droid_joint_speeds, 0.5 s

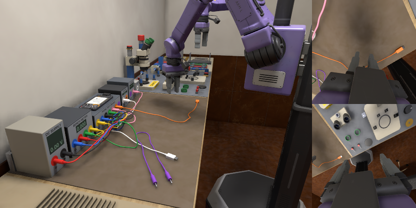R joints 139 39 61 105 94 104 -157, 447 -142 260, 0 0 -100, 0 -100 0, 94. L joints 155 5 9 120 -4 -43 -7, 435 208 88, 0 1 -100, -59 -80 -1, 29. Torso joints 637. Base. Camera -35 1086 412, 50 -78 -37, -84 -54 0

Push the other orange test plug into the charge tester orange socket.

[0.00, 0.00, 0.00, 0.00, 0.00, 0.00, 0.00, 0.00, 0.01, -0.24, 0.57, 0.18, -0.16, 0.16, -0.16, 0.69, 0.000, 0.000, 0.000, 0.000]
